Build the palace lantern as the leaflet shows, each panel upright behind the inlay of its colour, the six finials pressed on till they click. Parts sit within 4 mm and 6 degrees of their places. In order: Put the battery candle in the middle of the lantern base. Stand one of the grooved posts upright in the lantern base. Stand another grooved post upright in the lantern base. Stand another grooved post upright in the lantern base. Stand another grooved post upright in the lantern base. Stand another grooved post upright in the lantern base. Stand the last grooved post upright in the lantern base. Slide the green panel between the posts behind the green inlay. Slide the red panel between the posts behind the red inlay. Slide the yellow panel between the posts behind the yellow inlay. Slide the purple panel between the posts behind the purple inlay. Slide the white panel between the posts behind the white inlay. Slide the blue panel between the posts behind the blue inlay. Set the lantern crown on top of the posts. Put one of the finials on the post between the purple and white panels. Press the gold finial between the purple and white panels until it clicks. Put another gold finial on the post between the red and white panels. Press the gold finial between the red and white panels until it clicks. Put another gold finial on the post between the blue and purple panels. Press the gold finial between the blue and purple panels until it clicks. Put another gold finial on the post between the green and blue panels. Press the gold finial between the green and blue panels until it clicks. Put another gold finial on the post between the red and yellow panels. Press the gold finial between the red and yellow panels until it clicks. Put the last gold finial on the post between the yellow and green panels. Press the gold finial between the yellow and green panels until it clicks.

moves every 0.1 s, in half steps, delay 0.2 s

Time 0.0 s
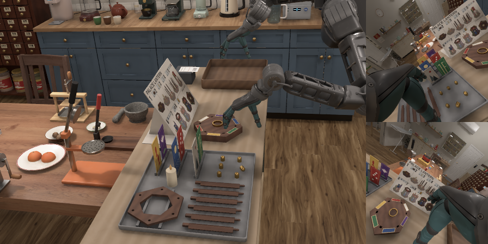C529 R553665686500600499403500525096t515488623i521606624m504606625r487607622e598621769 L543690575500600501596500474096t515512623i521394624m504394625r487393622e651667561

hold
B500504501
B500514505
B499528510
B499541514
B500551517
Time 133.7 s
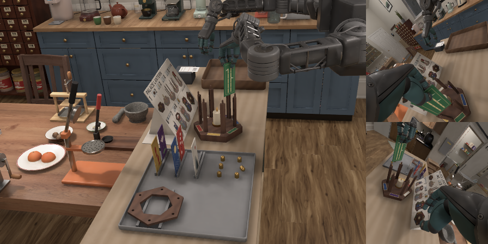C529 R525677744500600500440500420028t515526624i524568625m506569625r490541566e626629763 L544665659496600496558499418000t515462624i521448626m504448624r487451622e555622549

L501510498505500504500
L502518496507500508500
L502524496
L501526498
L500522500
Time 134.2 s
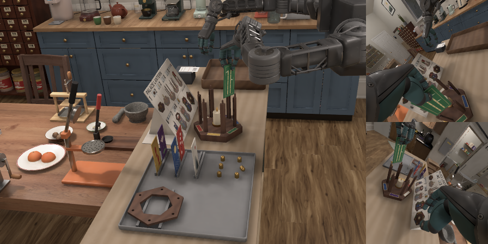C529 R525677744500600500440500420028t515526624i524568625m506569625r490541566e626629763 L544667659493600499557503418000t515462624i521448626m504448624r487451622e556624547

L500516500
L499508502
L501504503
L502502501501500498500
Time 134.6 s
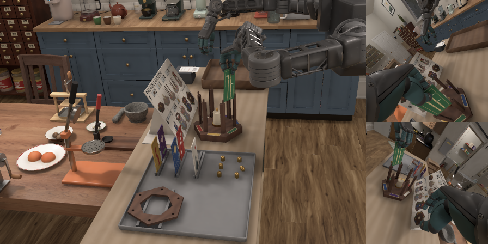C529 R525677744500600500440500420028t515526624i524568625m506569625r490541566e626629763 L544672658492600500558504418000t515462624i521448626m504448624r487451622e556626547

L498504499
L494506495504498495500
L491506491507500494500t500487495m500501500r501504498
L494504493504500495500
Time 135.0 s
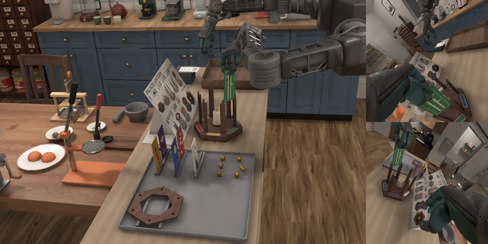C529 R525677744500600500440500420028t515526624i524568625m506569625r490541566e626629763 L544673659493600500558504418000t515462624i521448626m504448624r487451622e556627547

hold
hold
hold
L497530496503500499500
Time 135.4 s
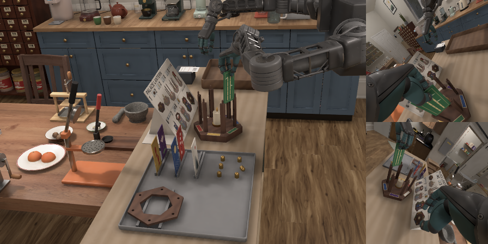C529 R525677744500600500440500420028t515526624i524568625m506569625r490541566e626629763 L543674657496600503558504419000t515462624i521448626m504449624r488452622e557628544

L495562496504500497500
L499584497
L500590500e508542502
L499594502e509542504
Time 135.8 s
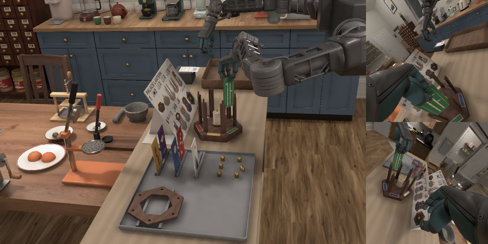C529 R525677744500600500440500420028t515526624i524568625m506569625r490541566e626629763 L543683657498600505558505419000t515462624i521448626m504449624r488452622e558632543

L500592500e511544505
L501580498e511540505
L501560498t500486495r500502499e508530506
L500536500
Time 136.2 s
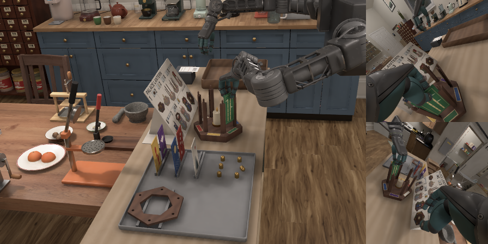C529 R525677744500600500440500420028t515526624i524568625m506569625r490541566e626629763 L543703657498600504558505419000t515462624i521448626m504449624r488452621e560642544

L498520499t500490497i500507498
Lt500497499i500502499r500501500
Lt500501500i500499500m500499500r500499500
Lt500503500i500496500m500496500r500497500
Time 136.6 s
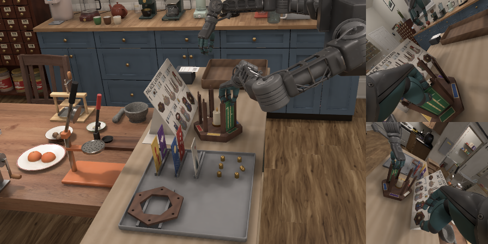C529 R525677744500600500440500420028t515526624i524568625m506569625r490541566e626629763 L543710657498600505558505419000t515462624i521448626m504449624r487452622e561646545

Lt500505500i500494500m500494500r500495500
Lt500508500i500486501m500491501r500489500
Lt500504500i500492500m500493501r501491500
Li500497499m500495501r501491500
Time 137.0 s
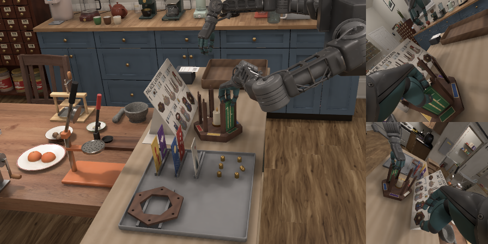C529 R525677744500600500440500420028t515526624i524568625m506569625r490541566e626629763 L543710657498600505558505419008t515466624i521443626m504444624r487448622e561647544

Lr500495500
hold
hold
hold
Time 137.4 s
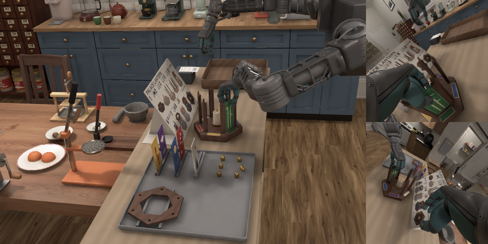C529 R525677744500600500440500420028t515526624i524568625m506569625r490541566e626629763 L543710657498600505558505419017t515469624i521437625m504438625r488437622e561647544

L500462500t500501500i500498500m500498500r500498500
L498426499
L485420491501494498500i500499500r500499500
L472434480504488495500e496464480
L450454466505482494500
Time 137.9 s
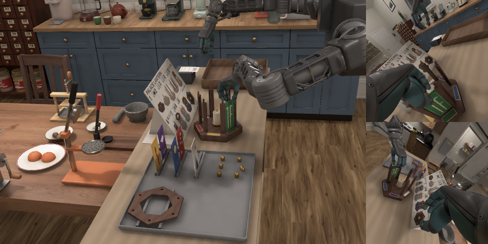C529 R525677744500600500440500420028t515526624i524568625m506569625r490541566e626629763 L543702657497600505558505419019t515470624i521436625m504436625r487435622e560643544

L430474452503478493500
L420492445501476494500
L414502442500478496500
L412510442500478496500
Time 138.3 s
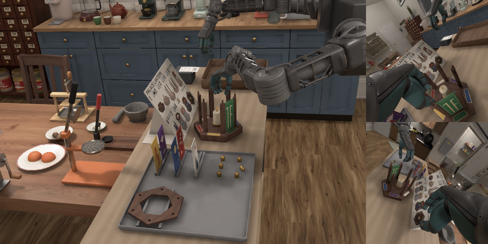C529 R525677744500600500440500420028t515526624i524568625m506569625r490541566e626629763 L532691650501600507568505427019t515470624i521436625m504436625r487435622e560637538

L412516442498478495500e504494486
L412520442497478496500e501494494
L411522441496476498500e497494501
L412530439493474497500e496500509
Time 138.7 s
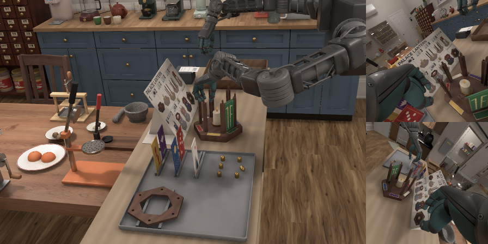C529 R525677744500600500440500420028t515526624i524568625m506569625r490541566e626629763 L514693637504600507580501440019t515470624i521436625m504436625r487435622e562637533

L414532442493472497500
L423536447491470496500
L436540453490468498500
L455532468491474500500
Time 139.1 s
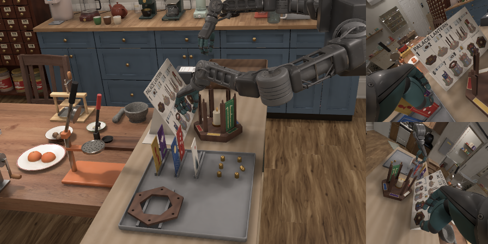C529 R525677744500600500440500420028t515526624i524568625m506569625r490541566e626629763 L494699625506600504590497456019t515470624i521436625m504436625r487435622e561637535

L475522482494482499500
L488510492
L495504497499496502500
L500502500499498502500
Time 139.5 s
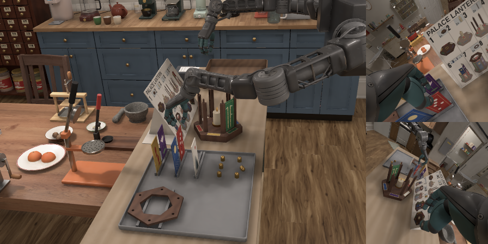C529 R525677744500600500440500420028t515526624i524568625m506569625r490541566e626629763 L484706617507600499596493474019t515470624i521436625m504436625r487435622e560639540

hold
L500500500
hold
hold
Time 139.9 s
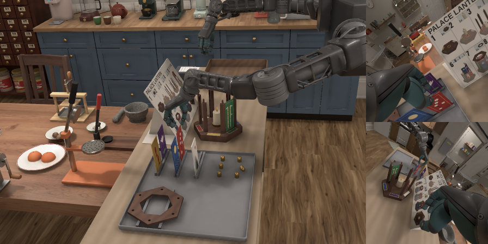C529 R525677744500600500440500420028t515526624i524568625m506569625r490541566e626629763 L483707617507600499597493476019t515470624i521436625m504436625r487435622e560639541

hold
L503516499
L503532499
L504542500
L503538499
L501530498
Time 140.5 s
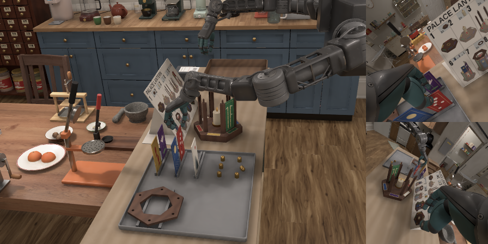C529 R525677744500600500440500420028t515526624i524568625m506569625r490541566e626629763 L484710616507600498597493476019t515470624i521436625m504436625r487435622e560641541

L501520498t500496500i500504500m500505500r500505500
hold
L500502500t500496500i500504500m500506500r500505500
Lt499496500i500505500m500506500r500505500
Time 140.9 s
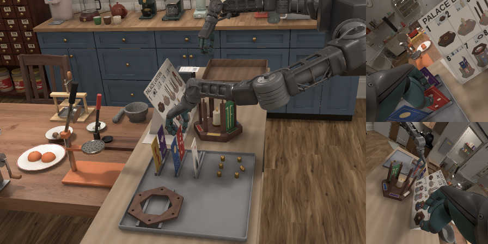C529 R525677744500600500440500420028t515526624i524568625m506569625r490541566e626629763 L484717616507600498597493476018t515469624i521437625m504437626r487436622e561644542

Lt499496500m500506500r500505500
Lt500496500i500505500m500506500r500506500
Lt500496500i500505500m500505499r500506500
Lt500498500i500505500m500501499
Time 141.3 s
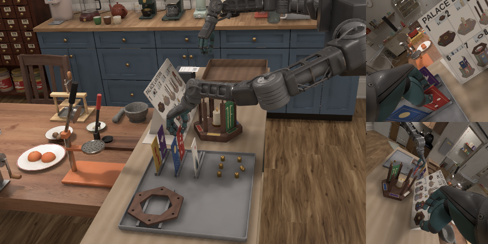C529 R525677744500600500440500420028t515526624i524568625m506569625r490541566e626629763 L484717616507600498597493476007t515465624i521442625m504444626r487442622e561644542

Lt500497499i500501499m500502499r500505500
Lt501492497i499503498m501503499r501502499
Lt502486495i499505497m501504498r501503499
Lt502485495m501504498r501504498
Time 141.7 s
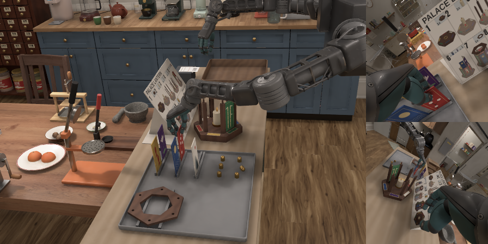C529 R525677744500600500440500420028t515526624i524568625m506569625r490541566e626629763 L484717616507600498597493476001t515463625i521447625m504447625r487448622e561644542

Li500505498r500503499
hold
Lr501504498
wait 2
L501466503e497478492
L502428505499498502500e493462488
L502406514501496503500e492460489
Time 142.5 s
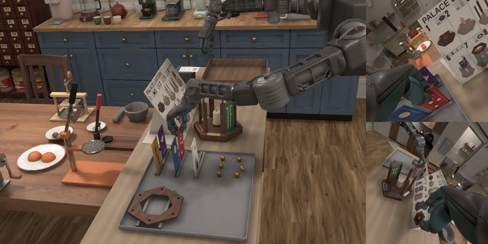C529 R525677744500600500440500420028t515526624i524568625m506569625r490541566e626629763 L484717616507600498597493476000t515462624i521448624m505448625r488449622e561644542

L509404524502494501500i499507497r500501500e493466497
L515398538502490501500e489460508
L519394549504490502500e487460518
L525398556503488504500e488462525
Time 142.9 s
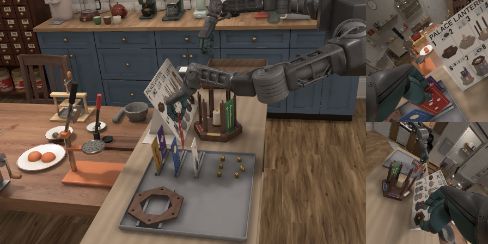C529 R525677744500600500440500420028t515526624i524568625m506569625r490541566e626629763 L485702618505600499597494477000t516461624i521447625m505448625r488451621e559636540

L532404559503488504500e487462533
L537410563504488502500e486460540
L540418570504486502500
L546430577503486504500
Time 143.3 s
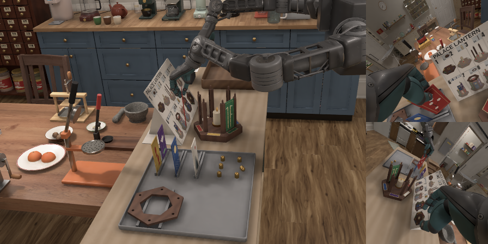C529 R525677744500600500440500420028t515526624i524568625m506569625r490541566e626629763 L490677631503600502599497487000t516461624i521447625m505448625r488450622e557627545

L552442582503486504500
L554462587504486502500e493476572
L552480588504484502500
L542506575504486502500t500487495r500502499
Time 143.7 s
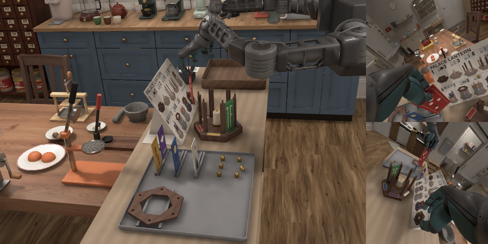C529 R525677744500600500440500420028t515526624i524568625m506569625r490541566e626629763 L499663645501600504600500496000t516461624i521447625m505448625r488450622e554621557

L528524557504490502500
L513528533504494502500
L504520515502496501500
L498512504
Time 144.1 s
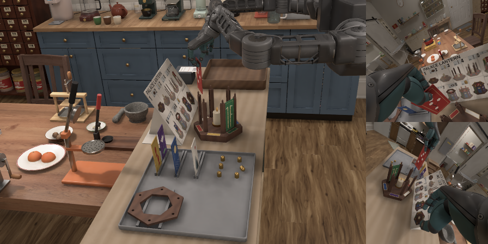C529 R525677744500600500440500420028t515526624i524568625m506569625r490541566e626629763 L509661662499600507600501507000t516461624i521447625m505448625r488451622e554620571

hold
hold
hold
hold
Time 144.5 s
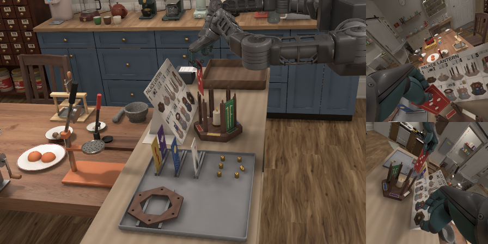C529 R525677744500600500440500420028t515526624i524568625m506569625r490541566e626629763 L510664665498600508600501509000t516461624i521446625m505448625r487451621e555622573

L503512499498504504500
L505524498499508506500
L503530499
L500528500
L499522502t499487495m499503499
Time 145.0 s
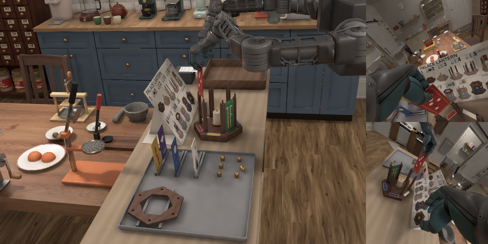C529 R526677744500600500440500420028t515526624i524568625m506569625r490541566e626629763 L510668665495600508600504506000t516461624i521446625m505448625r487451621e555623572

L500514500
L501508498
L502504496
L501504498498500499500
